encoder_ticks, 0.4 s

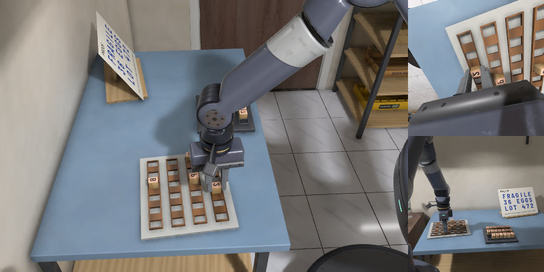R joints -10 58 79 0 44 75, 552 89 35, -1 0 -100, 91 42 -1, 22. Torso joints 549. Camera 406 643 698, 22 -71 -67, -96 -29 -1
1933,2705,2945,2051,2548,2905,22,549

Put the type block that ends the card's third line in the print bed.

1932,2693,2948,2051,2557,2906,11,549
